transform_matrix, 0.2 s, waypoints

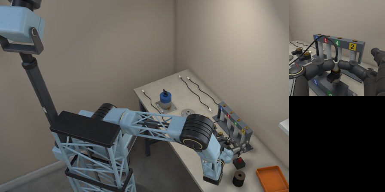R 372 -590 124, 99 -13 -7, -13 -99 -4, 5, tips 0 -17 157, 30 95 176, 0 11 160, -30 95 176. Base. Camera -743 -604 1523, 65 31 -70, 36 -93 -7
matrix: 0.068 -0.134 0.989 0.372 -0.045 -0.990 -0.131 -0.590 0.997 -0.036 -0.074 0.124; gripper: 0.005; thumb: 0.000 -0.017 0.157; index: 0.030 0.095 0.176; middle: 0.000 0.011 0.160; ring: -0.030 0.095 0.176
base: 0.000 0.000 0.000

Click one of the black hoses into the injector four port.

matrix: 0.072 -0.136 0.988 0.373 -0.031 -0.991 -0.134 -0.590 0.997 -0.021 -0.076 0.124; gripper: 0.009; thumb: 0.000 -0.019 0.156; index: 0.030 0.097 0.175; middle: 0.000 0.014 0.160; ring: -0.030 0.097 0.175
